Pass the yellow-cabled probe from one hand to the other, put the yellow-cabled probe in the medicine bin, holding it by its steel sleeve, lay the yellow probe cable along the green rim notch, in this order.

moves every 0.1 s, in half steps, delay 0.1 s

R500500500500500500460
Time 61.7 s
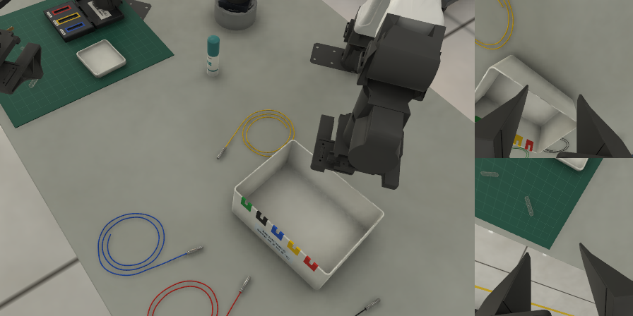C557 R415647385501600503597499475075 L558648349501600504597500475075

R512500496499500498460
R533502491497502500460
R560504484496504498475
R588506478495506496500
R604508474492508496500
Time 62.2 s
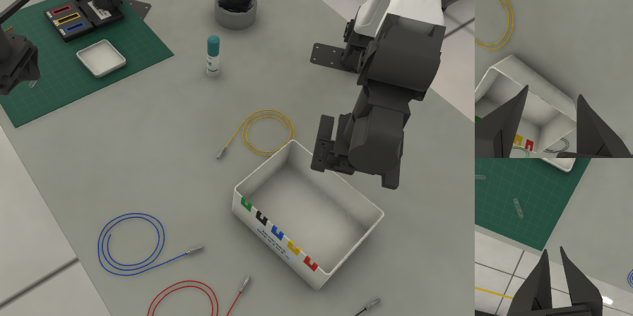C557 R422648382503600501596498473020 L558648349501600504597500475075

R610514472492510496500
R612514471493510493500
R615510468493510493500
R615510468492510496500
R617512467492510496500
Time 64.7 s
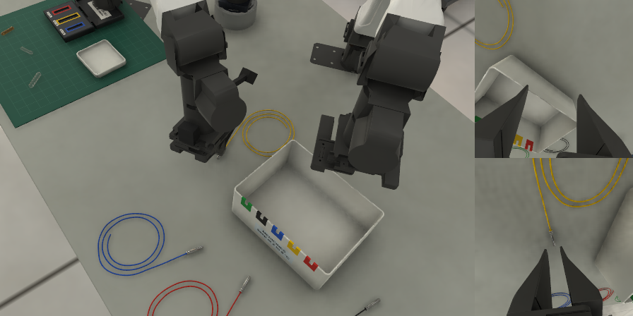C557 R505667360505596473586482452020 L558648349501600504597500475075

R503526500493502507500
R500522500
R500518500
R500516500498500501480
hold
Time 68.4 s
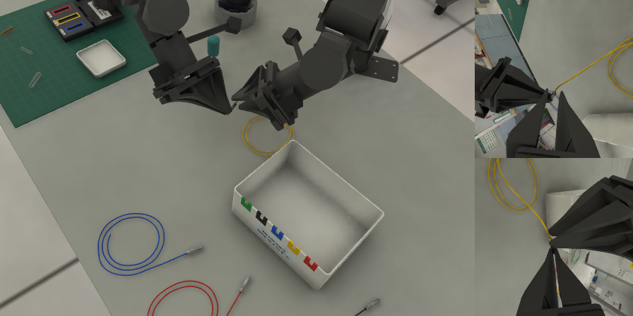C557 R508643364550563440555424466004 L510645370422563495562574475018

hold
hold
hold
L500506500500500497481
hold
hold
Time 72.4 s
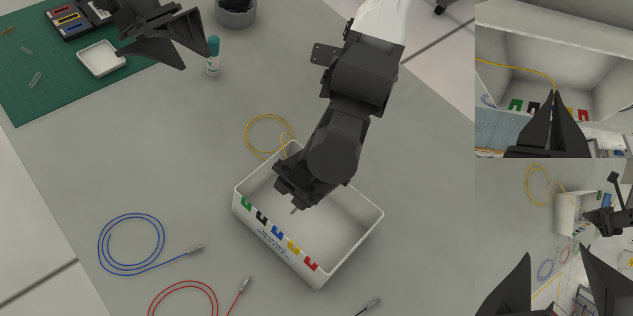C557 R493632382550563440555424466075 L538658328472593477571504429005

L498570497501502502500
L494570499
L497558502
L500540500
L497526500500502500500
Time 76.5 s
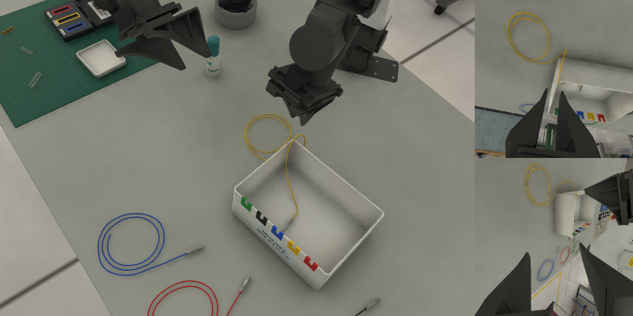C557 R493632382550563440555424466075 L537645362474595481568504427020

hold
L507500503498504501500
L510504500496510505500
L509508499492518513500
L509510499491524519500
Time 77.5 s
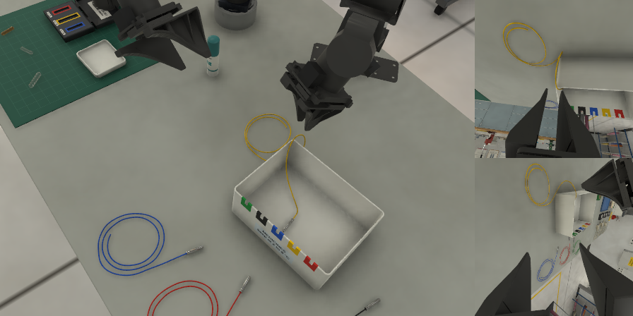C557 R493632382550563440555424466075 L540649362451586483543507410020

L506520501488528521500
L501528502492522516500
L497532502495516511500
L493526500497508507500
L491520501500504503500
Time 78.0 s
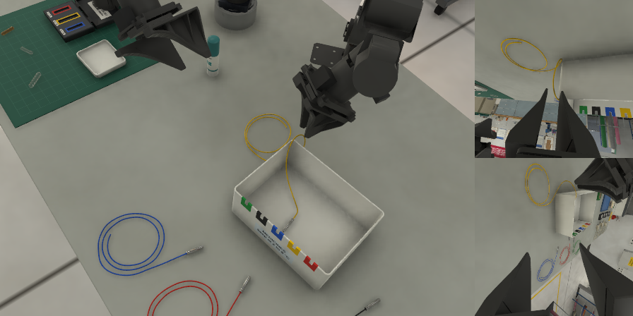C557 R493632382550563440555424466075 L541655363438577489525506403020

hold
L498508501
hold
hold
L496506501
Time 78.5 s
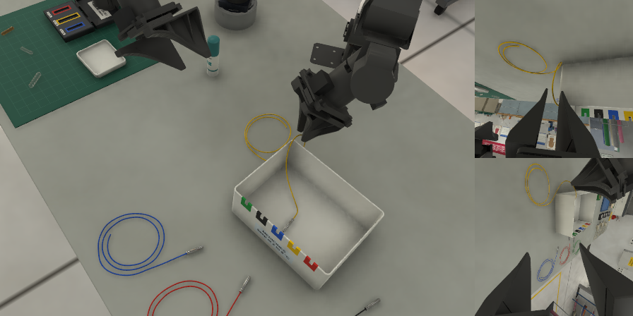C557 R493632382550563440555424466075 L540657363437577489524505403020

L493510500502500499480
L493508500
hold
L500504500500500500500
hold
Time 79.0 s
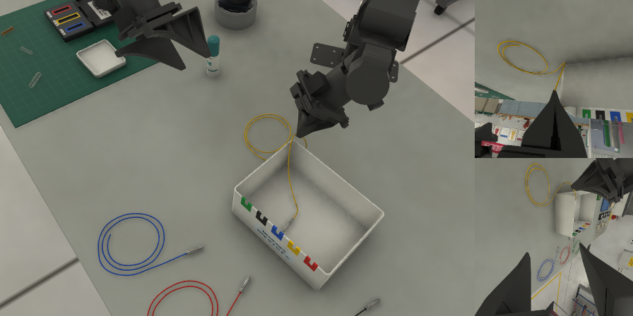C557 R493632382550563440555424466075 L539657363437577489524506403000

hold
L498504501
hold
hold
L496490501500492497500
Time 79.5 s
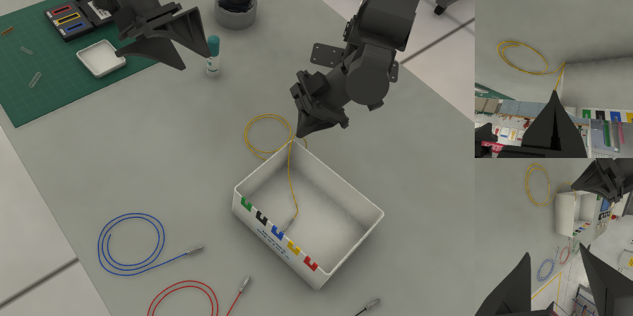C557 R493632382550563440555424466075 L539657363437577489524506403000

L490476500501480492500
L483462497505464486500
L475456493507452483500
L471462487514446482500
L469472481520444483500
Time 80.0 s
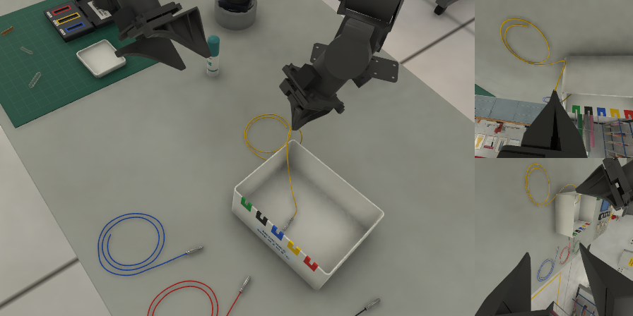C557 R493632382550563440555424466075 L535650362452585477553508416000

L470486472524444485500
L472492471527442486500
L469492468525442487500
L468490466525442490500
L467492465524442492500
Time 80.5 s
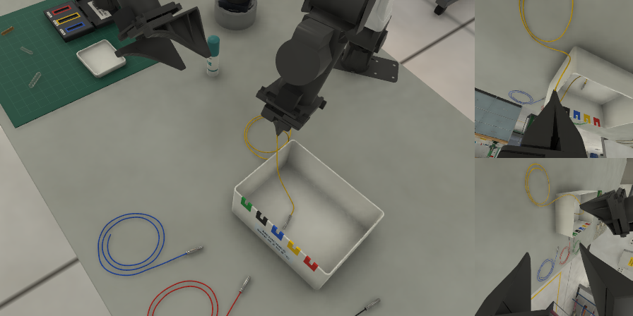C557 R493632382550563440555424466075 L527647354473594477588514454000

L469496464521442495500
L466500463516440498500
L466502463513440501500
L463502460509438506500
L462504458503438508500
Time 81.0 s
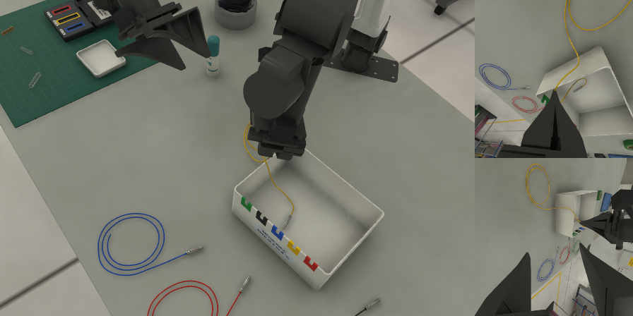C557 R493632382550563440555424466075 L519646345484597480598517506000

L462508461498440511500
L465510459495440511500
L466512460494442512500
L467514462494442512500
L467512462493440510500
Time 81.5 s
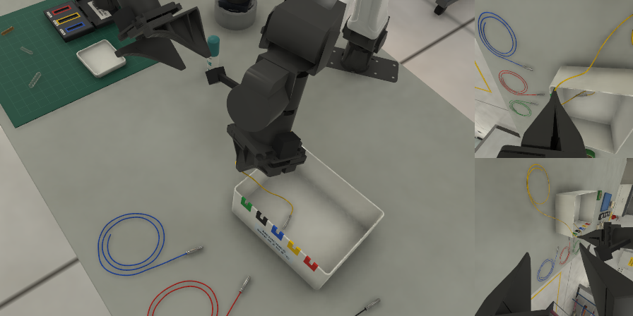C557 R493632382550563440555424466075 L511648337487595471584526548000

L471512464492440506500
L478516466490440500500
L488518469488442497500
L496520471486446491500
L501518474486450488500
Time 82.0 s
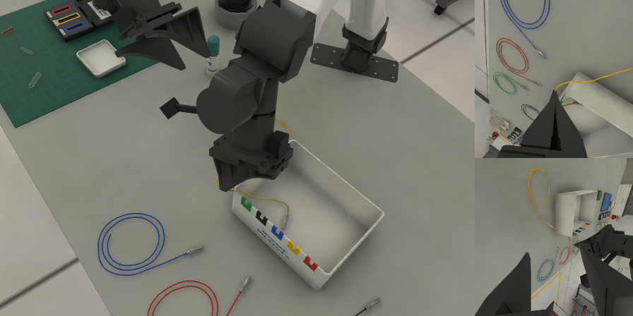C557 R493632382550563440555424466075 L507652328506591459547534582000

L503516480489458488500
L503512488494470492500
L503508493496484495500
hold
hold
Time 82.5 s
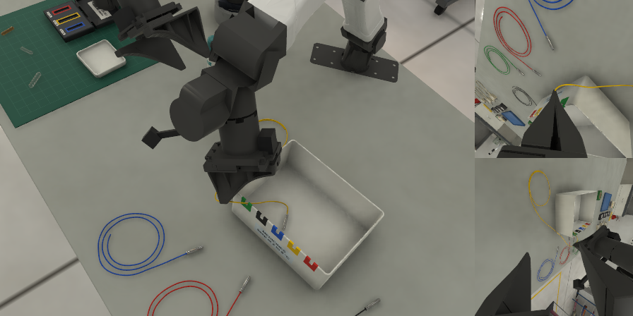C557 R493632382550563440555424466075 L507654325520588456530537588000

hold
hold
L500510500
L502516499502500499500
L500524500
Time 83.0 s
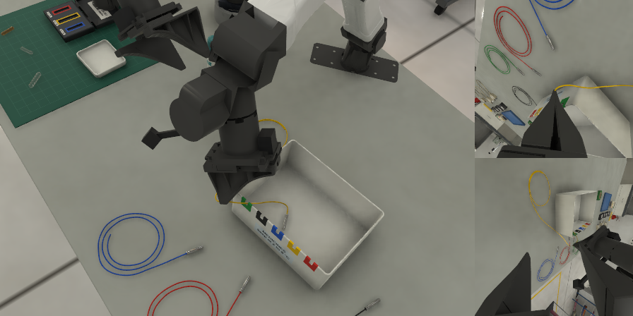C557 R493632382550563440555424466075 L508654324521588457530537588000

L500528497
L503530493
L504530492
L504526492
L502520496
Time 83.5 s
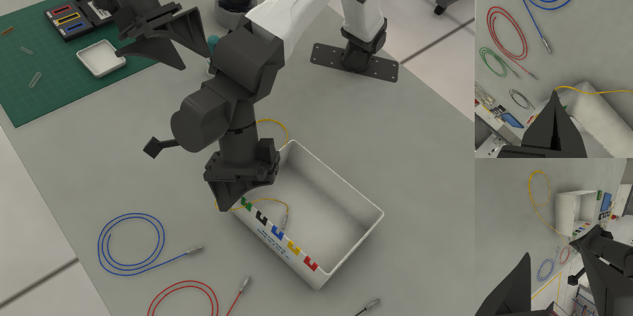C557 R493632382550563440555424466075 L508659323521588457530536588000

L500514497
hold
hold
hold
hold
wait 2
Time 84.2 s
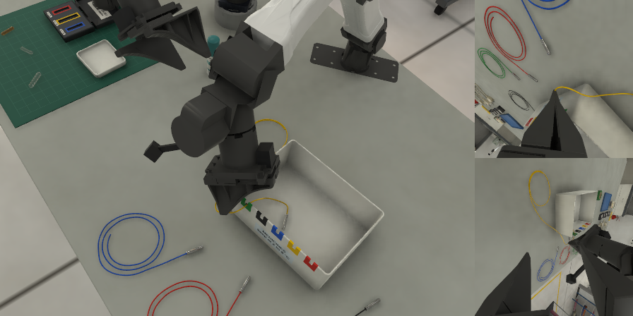C557 R493632382550563440555424466075 L508660323521588457530537588000

hold
hold
hold
hold
hold
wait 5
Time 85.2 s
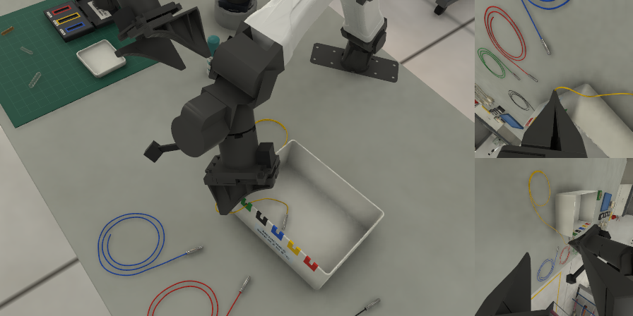C557 R493632382550563440555424466075 L508660323521588457530537588000

hold
hold
hold
hold
hold
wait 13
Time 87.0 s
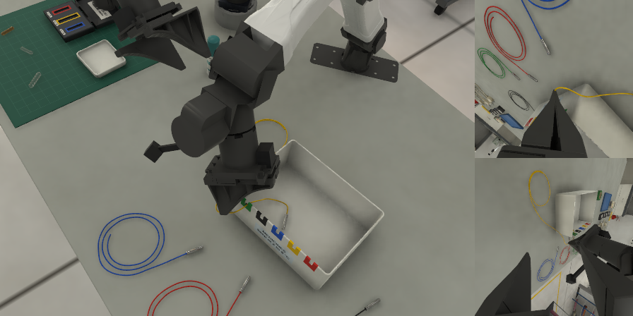C557 R493632382550563440555424466075 L508660323521588457530537588000

hold
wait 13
L502508499502500499513
hold
hold
hold
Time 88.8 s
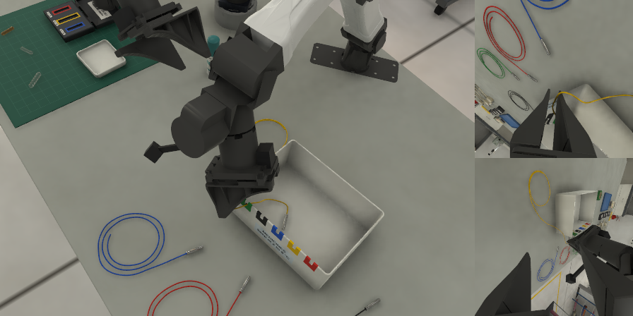C557 R493632382550563440555424466075 L508661323521588457530536588013

hold
L499490506500500500500
L499470513
L509444516500500503500
L516422518500504503540
L529416509501510504540
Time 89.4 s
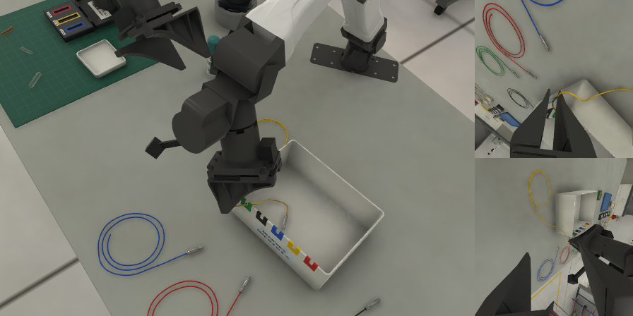C557 R493632382550563440555424466075 L510655325521588458530535589013

L547422493501516504540
L570436477504520505538
L577446466505524506500
L565462470505522504500
L549472479504518502500
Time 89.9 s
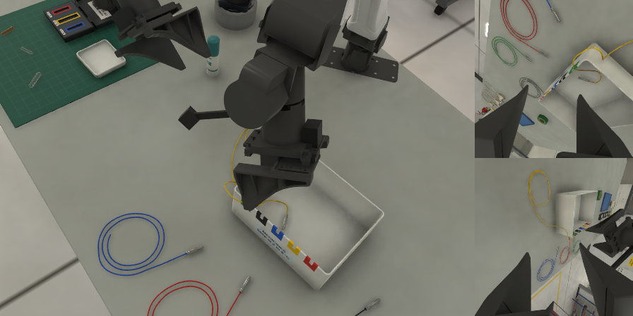C557 R493632382550563440555424466075 L523641321511590458542534584075

L529480489502510503500
hold
L504490499498502501500
hold
hold
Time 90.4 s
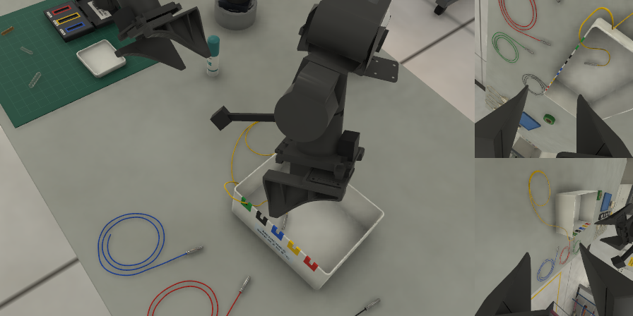C557 R493632382550563440555424466075 L528639319508591459548532582075

hold
hold
hold
hold
hold
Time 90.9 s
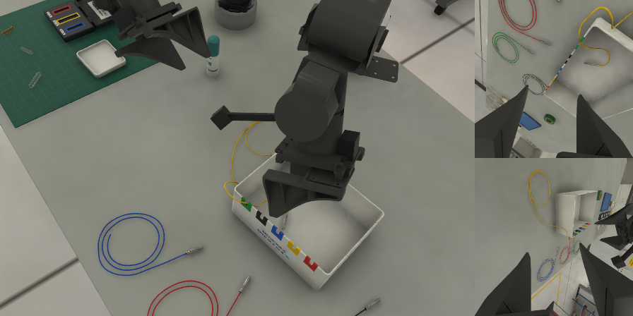C557 R493632382550563440555424466075 L528639319508591459547532582075

hold
hold
